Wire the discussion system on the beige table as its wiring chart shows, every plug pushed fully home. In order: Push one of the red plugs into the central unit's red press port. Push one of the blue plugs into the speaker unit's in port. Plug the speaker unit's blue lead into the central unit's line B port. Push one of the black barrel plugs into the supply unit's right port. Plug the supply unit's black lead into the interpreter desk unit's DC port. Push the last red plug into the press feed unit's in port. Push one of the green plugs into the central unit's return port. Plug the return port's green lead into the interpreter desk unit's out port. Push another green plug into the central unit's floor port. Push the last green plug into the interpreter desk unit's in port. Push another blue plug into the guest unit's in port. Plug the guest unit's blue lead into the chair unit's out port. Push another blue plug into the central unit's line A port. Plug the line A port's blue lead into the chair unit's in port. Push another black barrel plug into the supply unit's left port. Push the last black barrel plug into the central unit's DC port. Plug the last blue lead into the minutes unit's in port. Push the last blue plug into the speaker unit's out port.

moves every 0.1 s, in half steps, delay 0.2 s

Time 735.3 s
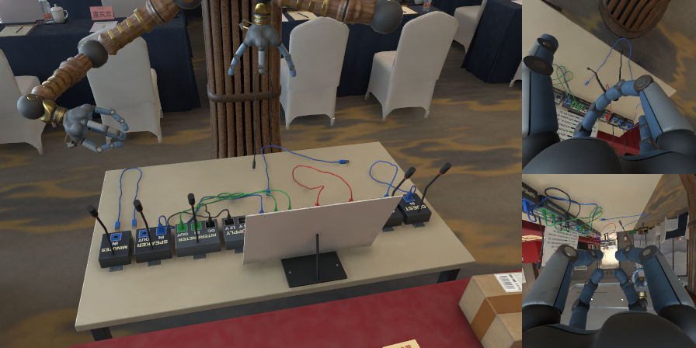C536 R379674545590542507528430566037t500472679i529500679m500529679r471500679e332638643 L501642607500600500505500600000t500506662i616500677m500492662r385500677e603588596

hold
hold
hold
hold
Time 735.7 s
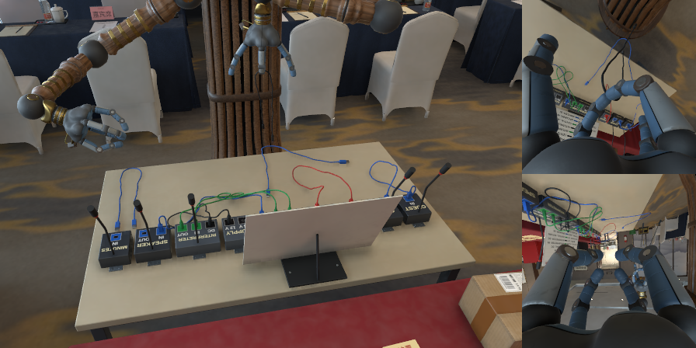C536 R379674545590542507528430566037t500472679i529500679m500529679r471500679e332638643 L501642607500600500505500600000t500506662i616500677m500492662r385500677e603588596

hold
hold
hold
hold
